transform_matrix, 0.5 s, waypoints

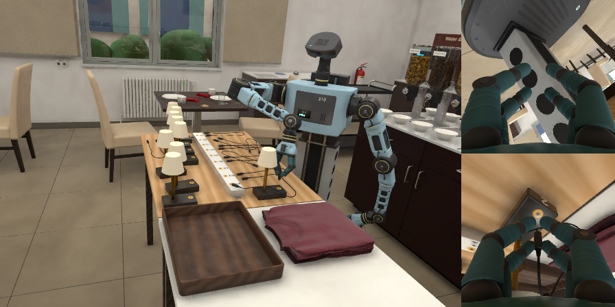R 440 -1 898, 30 3 -95, 4 100 4, 4, tips 19 -10 131, 19 10 131, -19 12 132, -19 -12 132. L -26 224 477, -10 -77 -63, 66 -53 53, 17, tips 19 17 131, 19 -17 131, -19 -16 131, -19 17 131. Base. Camera 1684 436 1465, -82 -46 -36, -51 86 7
right matrix: -0.953 0.043 0.301 0.440 0.054 0.998 0.028 -0.001 -0.300 0.043 -0.953 0.898; gripper: 0.004; thumb: 0.019 -0.010 0.131; index: 0.019 0.010 0.131; middle: -0.019 0.012 0.132; ring: -0.019 -0.012 0.132
left matrix: 0.741 0.663 -0.100 -0.026 0.367 -0.525 -0.768 0.224 -0.562 0.533 -0.633 0.477; gripper: 0.017; thumb: 0.019 0.017 0.131; index: 0.019 -0.017 0.131; middle: -0.019 -0.016 0.131; ring: -0.019 0.017 0.131
base: 0.000 0.000 0.000

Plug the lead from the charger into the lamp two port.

right matrix: -0.942 0.070 0.329 0.449 0.082 0.996 0.023 0.000 -0.326 0.048 -0.944 0.892; gripper: 0.003; thumb: 0.019 -0.011 0.130; middle: -0.019 -0.009 0.122; ring: -0.019 0.010 0.121
left matrix: 0.736 0.668 -0.109 -0.026 0.364 -0.526 -0.769 0.223 -0.571 0.526 -0.630 0.477; gripper: 0.018; thumb: 0.019 0.016 0.131; middle: -0.019 -0.017 0.131
